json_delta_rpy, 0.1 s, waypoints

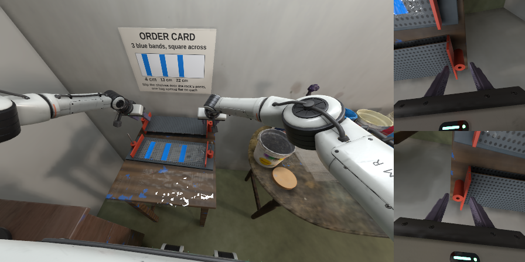R 703 -13 74, 53 1 -85, -2 100 0, 58. L 696 381 74, 53 1 -85, -2 100 0, 58. Base. Head 6 47. Camera 149 8 589, 68 7 -73, 10 -100 0

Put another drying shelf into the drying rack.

{"right": {"position": {"x": -0.1, "y": 0.1, "z": -19.0}, "rotation": {"roll": -0.1, "pitch": 0.1, "yaw": 0.1}}, "left": {"position": {"x": 0.0, "y": -0.2, "z": -18.7}, "rotation": {"roll": -0.1, "pitch": 0.2, "yaw": -0.1}}, "head": {"pan": 0.2, "tilt": -0.1}}
